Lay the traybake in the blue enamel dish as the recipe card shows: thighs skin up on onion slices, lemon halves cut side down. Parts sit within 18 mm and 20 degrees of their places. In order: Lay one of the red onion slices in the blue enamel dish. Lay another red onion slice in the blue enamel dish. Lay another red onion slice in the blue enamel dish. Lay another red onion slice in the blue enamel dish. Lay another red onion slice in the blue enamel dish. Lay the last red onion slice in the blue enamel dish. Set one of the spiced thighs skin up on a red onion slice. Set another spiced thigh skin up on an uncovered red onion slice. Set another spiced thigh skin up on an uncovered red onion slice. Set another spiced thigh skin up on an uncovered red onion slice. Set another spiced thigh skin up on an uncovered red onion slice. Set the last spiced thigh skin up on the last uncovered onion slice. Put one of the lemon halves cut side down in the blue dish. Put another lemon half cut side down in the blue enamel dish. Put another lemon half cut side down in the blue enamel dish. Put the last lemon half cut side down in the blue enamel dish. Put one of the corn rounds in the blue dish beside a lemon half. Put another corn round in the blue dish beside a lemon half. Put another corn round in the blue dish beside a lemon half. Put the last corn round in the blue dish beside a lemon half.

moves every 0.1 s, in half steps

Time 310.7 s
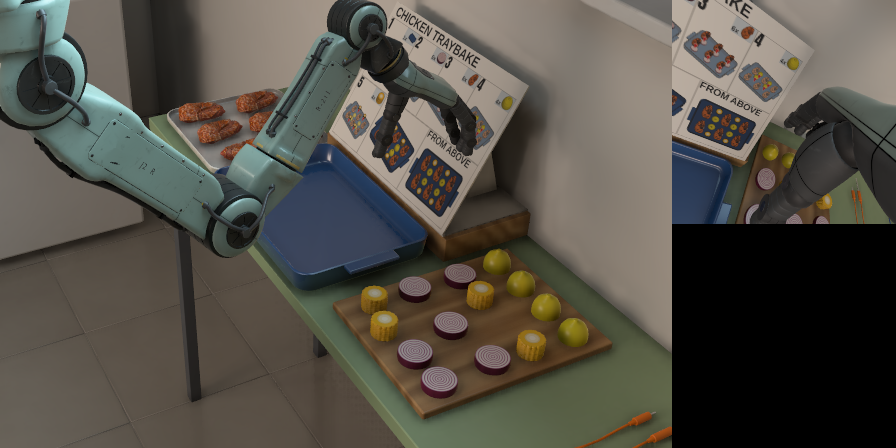C534 R534701599500600500596500529115t519487648i527625649m505626650r484626645e458700543

hold
E493492
E479474
E467459
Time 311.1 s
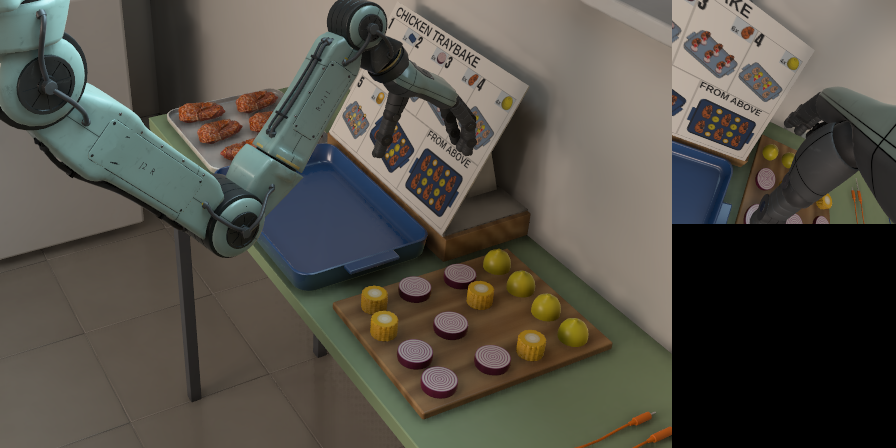C534 R534701599500600500596500529115t519487648i527625649m505626650r484626645e458700543

E467459
hold
hold
hold
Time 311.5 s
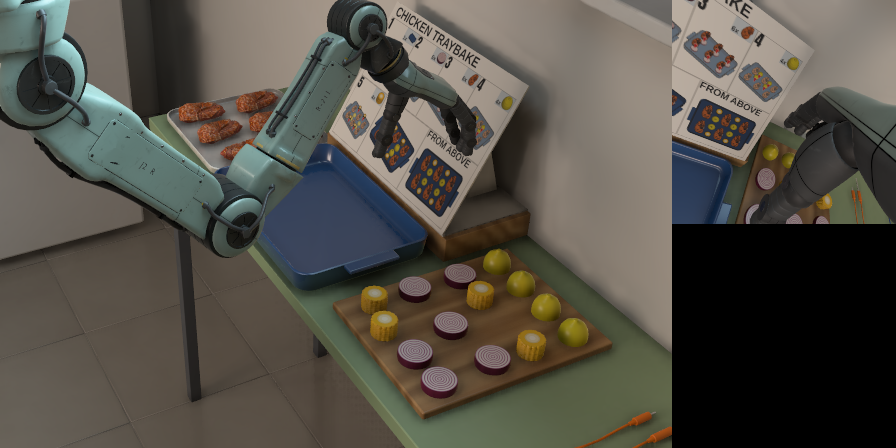C534 R534701599500600500596500529115t519487648i527625649m505626650r484626645e458700543

hold
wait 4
Ri501500500r500492501
Ri502500500m501500500r500462497
Ri503500500m502500500r502428468
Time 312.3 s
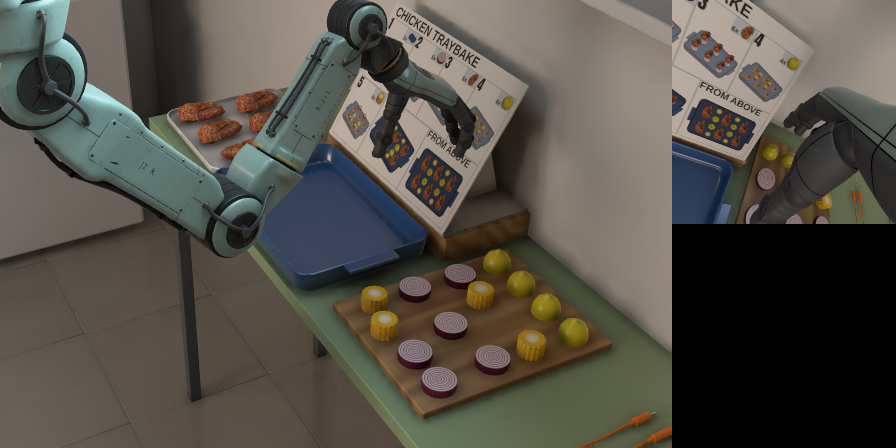C534 R534701599500600500596500529115t519487648i529625649m506626650r483599645e458700543

Rm503500500r502437444
Rr504467442
Rr501493466
hold
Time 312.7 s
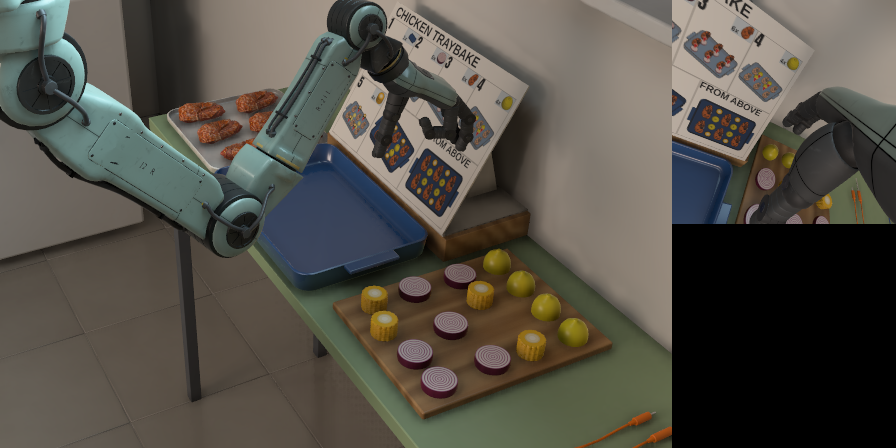C534 R534701599500600500596500529115t519487647i530625649m508626650r486549582e458700543

Rr500500496
R505506497500494500500t500503501i500494501m500497500
R515522492500482500500t500506501i500491501m500493500
R527542483500468500500t500509501i500489500m500491500
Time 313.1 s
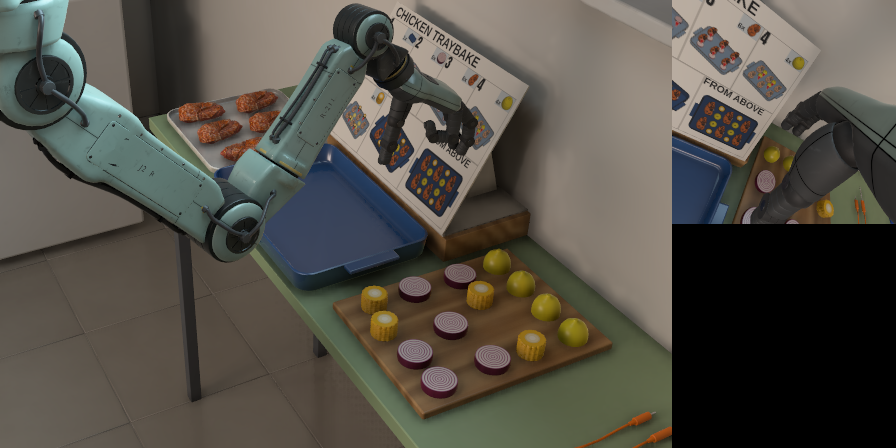C534 R536704598500600500592500538108t520492649i530617650m508621650r486549580e458701541

R540562474500454500500t500510500i500490500m500490500
R549574470502446501500t500510500i500490500m500489500
R549582470502444501500t500511500i500490500m500489500
R546586473503446500500t500511500i500490500m500489500
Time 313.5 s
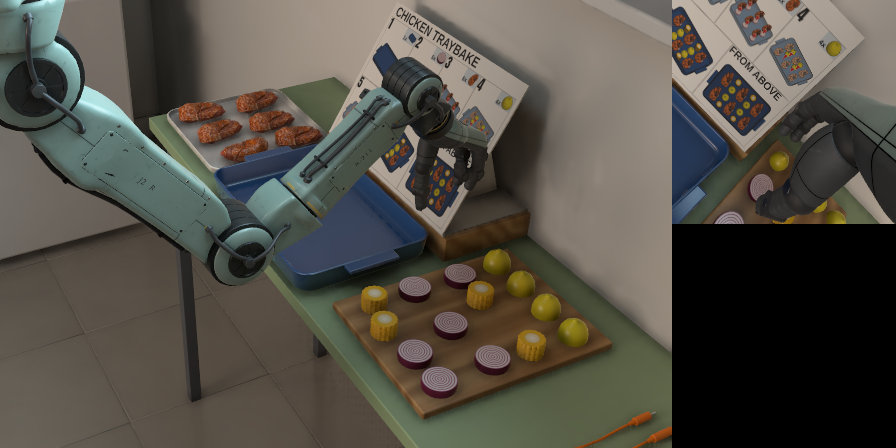C534 R546721592499600499570501572081t520505649i530604650m508607650r486549580e462703531

R542588475503450500500t500511500i500496500m500489500
R535586477501458498500t500504500i500496500m500495500
R525578482501470498500t500503500m500496500
R517566489503482500500i500498500
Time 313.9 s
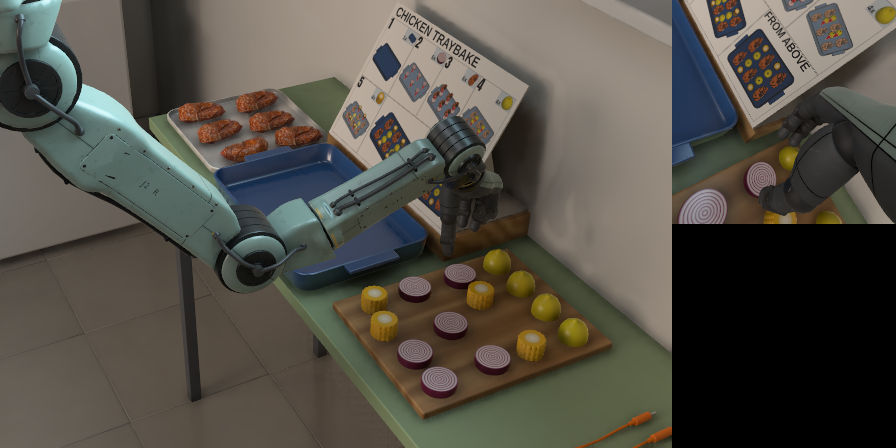C534 R553739588499600499547501588068t520512649i530599650m508599650r486549580e467702525

R509550495501490498500t500511499i500495499m500494499r500500498
R503532497t500501500i500499500m500499500r500499500
Rt500499500m500501500
R500502500r500500501
